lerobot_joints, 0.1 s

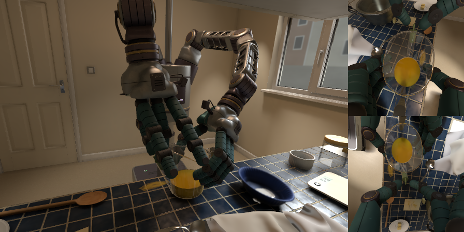R joints 10 65 -9 50 -5 55 -20, 925 -366 170, 12 10 -99, 98 14 13, 23, tips 0 -27 232, 37 164 207, 0 24 235, -37 164 207. L joints 8 89 36 55 -24 28 25, 911 -243 82, 23 -67 -70, -95 -32 0, 106, tips 0 73 232, 37 -58 234, 0 -61 235, -37 -56 234. Torso joints 336. Camera 1373 -493 401, -89 36 -28, 36 93 3
{"right_j1.pos": 10.2, "right_j2.pos": 64.9, "right_j3.pos": -8.8, "right_j4.pos": 49.8, "right_j5.pos": -5.0, "right_j6.pos": 55.3, "right_j7.pos": -20.4, "right_grip.pos": 11, "right_thumb_x.pos": 0.0, "right_thumb_y.pos": -27.3, "right_thumb_z.pos": 232.0, "right_index_x.pos": 36.8, "right_index_y.pos": 163.9, "right_index_z.pos": 206.6, "right_middle_x.pos": 0.0, "right_middle_y.pos": 24.0, "right_middle_z.pos": 234.6, "right_ring_x.pos": -36.8, "right_ring_y.pos": 164.1, "right_ring_z.pos": 206.9, "left_j1.pos": 8.4, "left_j2.pos": 88.9, "left_j3.pos": 36.4, "left_j4.pos": 55.2, "left_j5.pos": -23.8, "left_j6.pos": 27.9, "left_j7.pos": 25.2, "left_grip.pos": 53, "left_thumb_x.pos": 0.0, "left_thumb_y.pos": 73.5, "left_thumb_z.pos": 231.6, "left_index_x.pos": 36.8, "left_index_y.pos": -58.4, "left_index_z.pos": 234.4, "left_middle_x.pos": 0.0, "left_middle_y.pos": -61.3, "left_middle_z.pos": 234.5, "left_ring_x.pos": -36.8, "left_ring_y.pos": -56.4, "left_ring_z.pos": 234.2, "t1.pos": 336.5}

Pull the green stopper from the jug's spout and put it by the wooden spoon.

{"right_j1.pos": 10.3, "right_j2.pos": 65.1, "right_j3.pos": -8.8, "right_j4.pos": 49.9, "right_j5.pos": -5.0, "right_j6.pos": 54.7, "right_j7.pos": -20.4, "right_grip.pos": 7, "right_thumb_x.pos": 0.0, "right_thumb_y.pos": -22.3, "right_thumb_z.pos": 232.0, "right_index_x.pos": 36.9, "right_index_y.pos": 164.0, "right_index_z.pos": 206.9, "right_middle_x.pos": 0.0, "right_middle_y.pos": 19.0, "right_middle_z.pos": 234.6, "right_ring_x.pos": -36.9, "right_ring_y.pos": 164.5, "right_ring_z.pos": 206.6, "left_j1.pos": 8.4, "left_j2.pos": 89.1, "left_j3.pos": 36.5, "left_j4.pos": 54.9, "left_j5.pos": -23.8, "left_j6.pos": 28.0, "left_j7.pos": 25.0, "left_grip.pos": 46, "left_thumb_x.pos": 0.0, "left_thumb_y.pos": 43.2, "left_thumb_z.pos": 228.4, "left_index_x.pos": 36.9, "left_index_y.pos": -42.5, "left_index_z.pos": 232.5, "left_middle_x.pos": 0.0, "left_middle_y.pos": -42.9, "left_middle_z.pos": 232.5, "left_ring_x.pos": -36.9, "left_ring_y.pos": -41.6, "left_ring_z.pos": 232.2, "t1.pos": 336.4}
